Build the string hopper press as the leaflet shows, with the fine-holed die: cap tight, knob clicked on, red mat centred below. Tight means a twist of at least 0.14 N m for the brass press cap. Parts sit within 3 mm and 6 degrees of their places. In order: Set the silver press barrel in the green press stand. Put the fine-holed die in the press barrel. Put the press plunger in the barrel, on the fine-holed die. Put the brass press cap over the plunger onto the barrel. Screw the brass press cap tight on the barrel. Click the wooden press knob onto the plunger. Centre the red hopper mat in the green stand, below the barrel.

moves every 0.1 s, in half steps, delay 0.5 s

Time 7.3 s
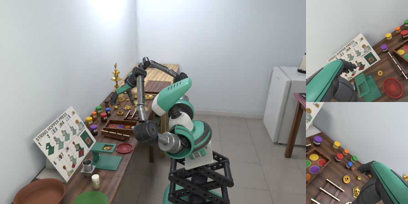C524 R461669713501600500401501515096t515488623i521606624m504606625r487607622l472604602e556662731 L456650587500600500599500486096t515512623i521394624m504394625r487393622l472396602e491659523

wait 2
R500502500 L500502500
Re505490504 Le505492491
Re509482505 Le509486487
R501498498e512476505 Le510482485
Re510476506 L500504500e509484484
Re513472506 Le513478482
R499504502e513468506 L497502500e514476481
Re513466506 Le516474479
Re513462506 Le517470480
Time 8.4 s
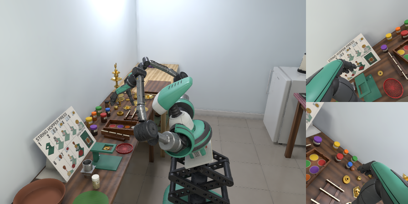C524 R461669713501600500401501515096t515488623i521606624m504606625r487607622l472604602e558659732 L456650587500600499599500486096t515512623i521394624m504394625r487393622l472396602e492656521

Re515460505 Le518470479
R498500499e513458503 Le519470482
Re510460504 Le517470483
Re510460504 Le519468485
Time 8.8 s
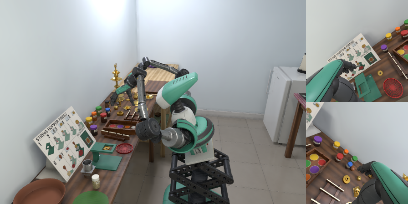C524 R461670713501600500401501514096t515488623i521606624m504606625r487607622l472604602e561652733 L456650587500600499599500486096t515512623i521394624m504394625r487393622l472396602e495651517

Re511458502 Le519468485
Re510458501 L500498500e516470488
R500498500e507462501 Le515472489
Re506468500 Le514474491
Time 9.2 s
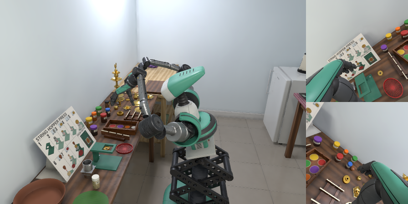C524 R461670713501600500401501514096t515488623i521606624m504606625r487607622l472604602e564643734 L456650587500600499599500486096t515512623i521394624m504394625r487393622l472396602e499644513

Re506472500 L500500500e512478492
Re504476501 L500498500e508482494
R500496500 L500496500e505486497
Re503486500 Le505488497
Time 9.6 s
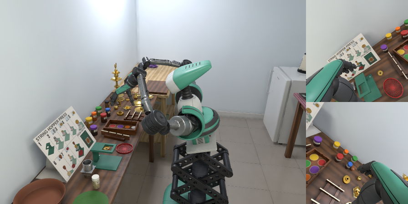C524 R461670713501600500401501514096t515488623i521606624m504606625r487607622l472604602e566634734 L456650587500600499599500486096t515512623i521394624m504394625r487393622l472396602e503637510

hold
R500496500
hold
hold
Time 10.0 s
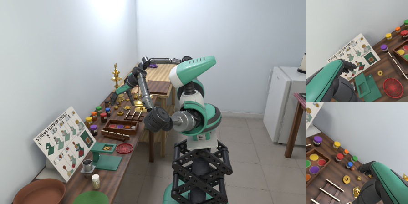C524 R461669713501600500401501514096t515488623i521606624m504606625r487607622l472604602e566629734 L456650587500600499599500486096t515512623i521394624m504394625r487393622l472396602e505633508

L503496500
hold
hold
Li501500500r500505501
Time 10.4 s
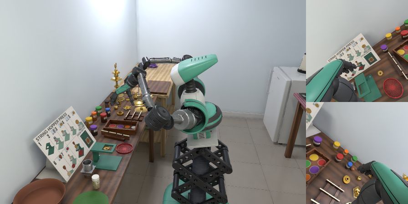C524 R461670713501600500401501514096t515488623i521606624m504606625r487607622l472604602e567628734 L456650587501600499599499486096t515512623i521394624m504394625r487393622l472396602e505632508

Lm501500500r500528499l501515506
Li502500500m502500500r501560478l505546502
Lr502559452l507563478
Lr504535447l506548454
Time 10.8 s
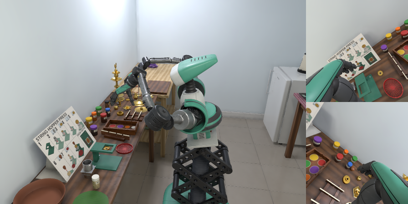C524 R461670713501600500401501514096t515488623i521606624m504606625r487607622l472604602e567628734 L456650587500600499599500486096t515512623i521394624m504394625r487393622l472396602e505632508

Ll503520458
Ll501501479
Ll500499493
L495504496t500496501i501507501m500504500
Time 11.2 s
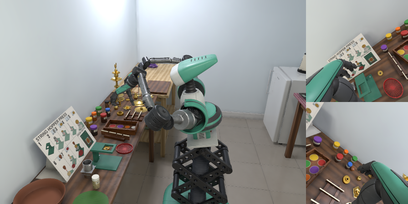C524 R461669713501600500401501514096t515488623i521606624m504606625r487607622l472604602e567628734 L456650587500600499599500486096t515512623i523395624m505394625r486440612l474428609e505632508

L485516484t500490501i501513501m500510500
L472534468t500489501i500514501m500512500l501500499
L458550453t500487500i500512500m500512500
L448562444502500501500t500489500i500504500m500511500
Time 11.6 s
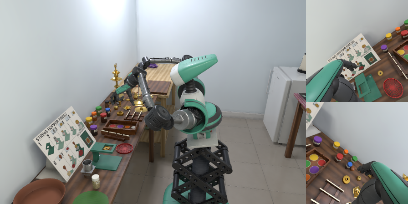C524 R461669713501600500401501514096t515488623i521606624m504606625r487607622l472604602e567628734 L456650587500600499599500486096t515512623i523394624m506394625r490460567l478461562e505632508

L443566440t500494500i500504500m500505500
L445568439i500499500m501500500
L445568439t500493500i500504500m500502500r500500499l500499499
L442568439500500503500t500499500i500501500m500501500e521526481
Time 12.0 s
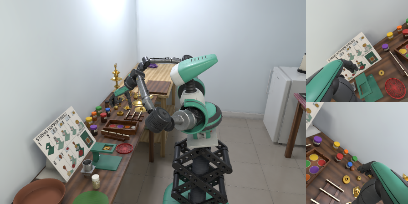C524 R461669713501600500401501514096t515488623i521606624m504606625r487607622l472604602e567628734 L452655583501600499599499486080t515502624i524408626m506404625r490460566l479461560e507637504

L442566439t500494500i500502500m500504500
L445566439t500502500i500499500m500501500
L445568439r500500501
L442568439500498503500
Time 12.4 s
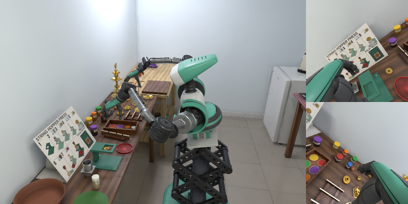C524 R461669713501600500401501514096t515488623i521606624m504606625r487607622l472604602e567628734 L439670570500600500599500485067t515494624i524412626m506411625r490460566l479461560e511646498

L443568440
L445566442
L446562443500500503500
L451556450
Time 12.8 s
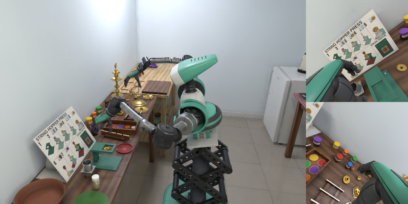C524 R461669713501600500401501514096t515488623i521606624m504606625r487607622l472604602e567628734 L427685556500600500599500485061t515490624i524414626m506414625r490460566l479461559e514651496

L463542463e488504508
L477524478502500501500
L489508491
hold
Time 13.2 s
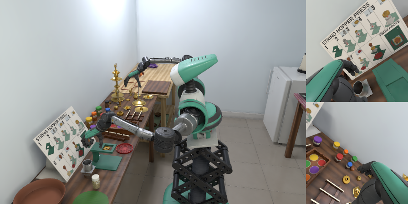C524 R461669713501600500401501514096t515488623i521606624m504606625r487607622l472604602e567628734 L413702541499600500599501486064t515492624i524413626m506413625r490460566l479460559e512655497

hold
hold
hold
hold
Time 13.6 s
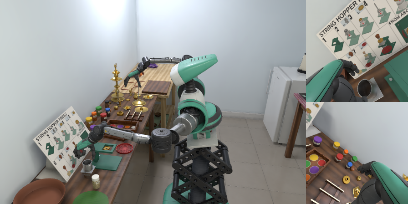C524 R461669713501600500401501514096t515488623i521606624m504606625r487607622l472604602e567628734 L408709536499600501599501485064t515492624i524413626m506413625r490460566l479460559e510656498

L502498501
hold
L500498500
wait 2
L504514498
L508532497
L508544497
L503544500
L500538500
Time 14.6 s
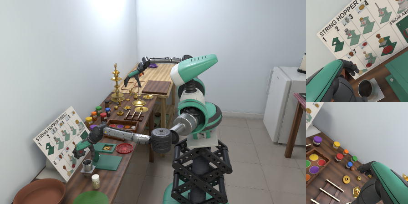C524 R461669713501600500401501514096t515488623i521606624m504606625r487607622l472604602e567628734 L408708536498600501599502486064t515492624i524413626m506413625r490460566l479460559e510656498

L500526500
L502512501
hold
hold
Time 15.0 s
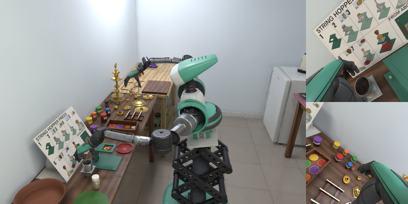C524 R461669713501600500401501514096t515488623i521606624m504606625r487607622l472604602e567628734 L409717535499600501599502486064t515492624i524413626m506413625r490460566l479460559e510658498

hold
Lt500495500i500504500m500505500
hold
Lt500495500i500504500m500505500
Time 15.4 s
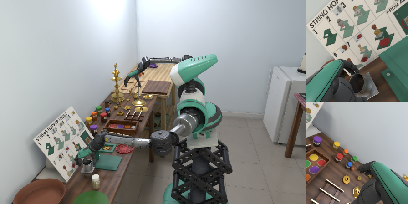C524 R461669713501600500401501514096t515488623i521606624m504606625r487607622l472604602e567628734 L409720536498600500599502485064t515492624i524413626m506413625r490460566l479460559e510659498

Lt500496500i500505500m500505500
Lt500496500i500505500m500505500
Lt500496500i500505500m500505500
Lt500501500i500505500m500505500
Li500505500m500501500
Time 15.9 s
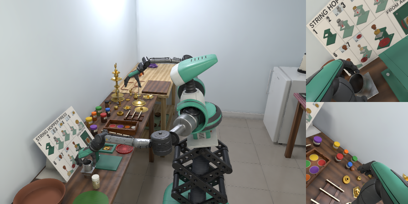C524 R461669713501600500401501514096t515488623i521606624m504606625r487607622l472604602e567628734 L409720536498600500599502485056t515488624i524417626m506418625r490460566l479460559e510659498

Lt500496499i500502499m500502499
Lt501483498i499506499m500507498r500500498l500500499
L501500498t502473495i499512498m500512497r500500497l500500497
Lt502471494i499514497m500514496
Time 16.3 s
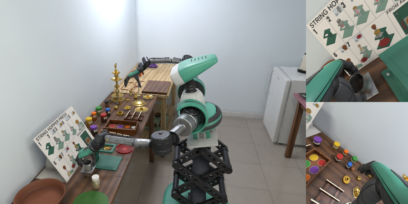C524 R461669713501600500401501514096t515488623i521606624m504606625r487607622l472604602e567628734 L409720536498600501599502485048t515486625i524423626m506423626r490460566l479460559e510659498

L500488500t502471493i498516497m500515496r500500497
L500470500m500516496r500500497l501499498
L500448500l501499498
L502434501r500500497l501499498
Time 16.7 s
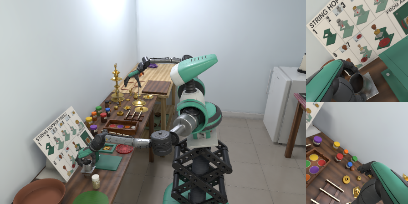C524 R461669713501600500401501514096t515488623i521606624m504606625r487607622l472604602e567628734 L409720535498600501599502485045t516484624i524424625m506424625r490460564l479460557e510659498

L502428501i499515497m499515495r500500497l500500498
L500430500e499478502
L502432501r500499497l500500498
L505432504
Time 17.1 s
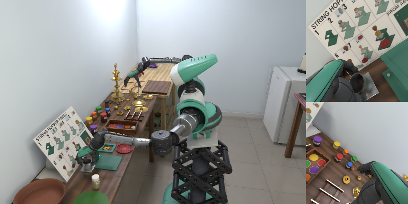C524 R461669712501600500401501514096t515488623i521606624m504606625r487607622l472604602e567628734 L409715535499600501599501486044t516484624i524425625m506425625r490460561l479460555e511658497

L509432511
L517430520t501470493r500499499l500499499
L529436536
L543452551500502500500
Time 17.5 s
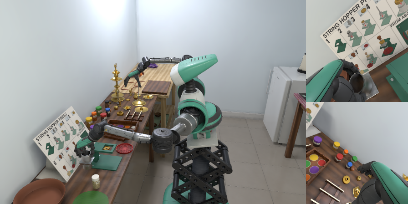C524 R461669713501600500401501514096t515488623i521606624m504606625r487607622l472604602e567628734 L409701535498600501599502486044t516484624i524425625m506425625r490460558l479460553e511654497

L554468563r499498499
L562486572
L564496576e508492494
L560502574501502498500e504492498
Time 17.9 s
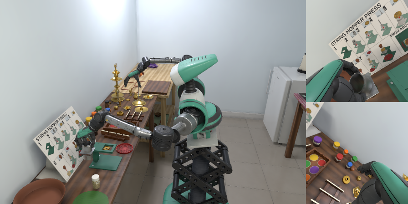C524 R461669713501600500401501514096t515488623i521606624m504606625r487607622l472604602e567628734 L413686541498600501599502486044t515484625i524425625m506425625r490459557l478458551e512652497

L548504560e500496500
L531512540
L517512520
hold
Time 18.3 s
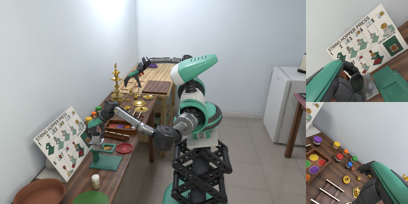C524 R461669713501600500401501514096t515488623i521606624m504606625r487607622l472604602e567628734 L425684555498600501599502485044t515484625i524425625m506425625r490457556l478458551e514651496

hold
hold
hold
L500510503500502500500
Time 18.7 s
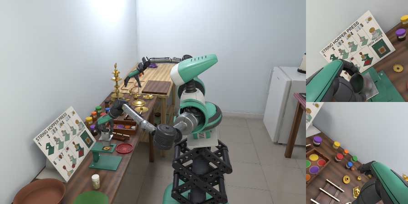C524 R461669713501600500401501514096t515488623i521606624m504606625r487607622l472604602e567628734 L433686564498600501599502484044t515484625i524425625m506425625r490457556l478458551e513650496

L500524503
L500532500
L500530500
L503534500
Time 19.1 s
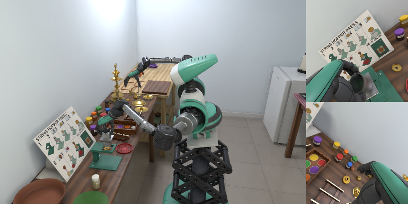C524 R461669713501600500401501514096t515488623i521606624m504606625r487607622l472604602e567628734 L433686564498600501599502484044t515484625i524425625m506425625r490457556l478458551e514650496

L503536500
L500530500
L500522500
L500518500
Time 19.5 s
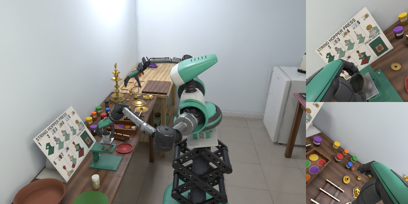C524 R461669713501600500401501514096t515488623i521606624m504606625r487607622l472604602e567628734 L432693565499600501599502483044t515484625i524425625m506425625r490457556l478458551e514652496

L502516501
L500512500
hold
hold
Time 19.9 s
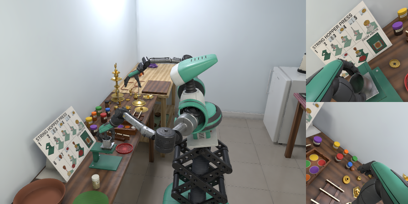C524 R461669713501600500401501514096t515488623i521606624m504606625r487607622l472604602e567628734 L432700565498600501599502483044t515484625i524425625m506425625r490457556l478458551e514654496

hold
Lt501484498i499507499m500507499
L500498500500500500500t500501500i500501500m500501500
Li500499500m500499500
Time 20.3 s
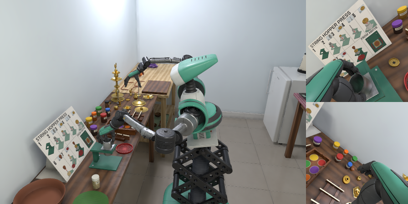C524 R461669713501600500401501514096t515488623i521606624m504606625r487607622l472604602e567628734 L433703565499600501599502483045t515485625i524425625m506425625r490457556l478458551e514655496

L501496498t500501500i500498500m500499500
L501480498t500501500i500498500m500498500
L503460500t500502500i500497500m500497500
L502442501t500507500i500492500m500492500r500501504l500501502
L500430500t500508500i500489500m500489500l501502505e497476503
L500424500t500506500r500502507l500501504
L503426500t500502500
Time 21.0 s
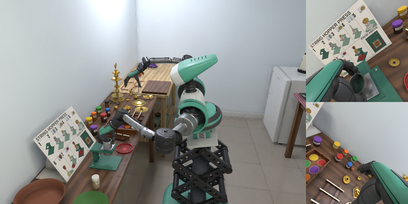C524 R461669713501600500401501514096t515488623i521606624m504606625r487607622l472604602e567628734 L432700564499600501599502483050t515488625i524423626m506423626r490457556l478458551e514654496

L503444500r500499503l500500502
L500462500r500500502
L500480500r500500502
Lr500501502l500500502
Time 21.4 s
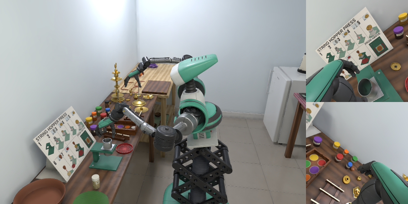C524 R461669713501600500401501514096t515488623i521606624m504606625r487607622l472604602e567627734 L432686565498600501599502483067t515495625i524413626m506413626r490459561l478460555e513650496

L500500500
hold
Ll501500501
hold
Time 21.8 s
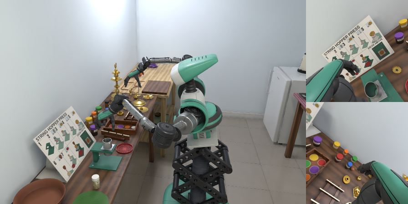C524 R461669713501600500401501514096t515488623i521606624m504606625r487607622l472604602e567627734 L433678565499600501599502483068t515495625i524412626m506412626r490459565l478460557e513648497

Ll501501501 B501498498
B503492491
B506483481
B510473471
B513465462
B515457454
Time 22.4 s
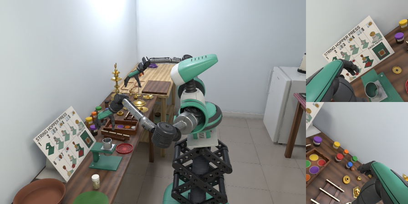C524 R462669713501600500401501515096t515488623i521606624m504606625r487607622l472604602e567627734 L432678565499600501599502483068t515495625i524412626m506412626r490460566l479461559e512648498

B516450446
B518445440
B519441435
B520437432
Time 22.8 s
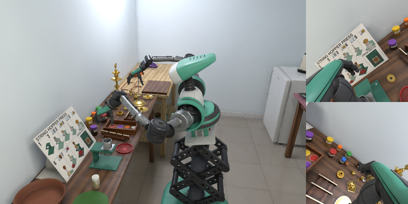C524 R468669733501600500403501523096t515488623i521606624m504606625r487607622l472604602e575627746 L427678588499600502597502475068t515495625i524412626m506412626r490460566l479461560e501648514

B520435430
B521435429
B521436430
B520438432
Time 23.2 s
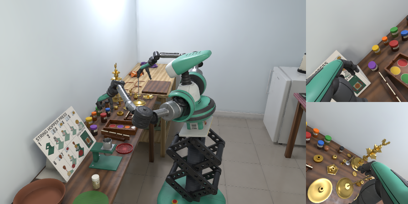C524 R488669775501600500408501540096t515488623i521606624m504606625r487607622l472604602e596627768 L422678639499600502591501458068t515495625i524412626m506412626r490460566l479461560e482648554

B518441436
B517446441
B516452448
B515459455
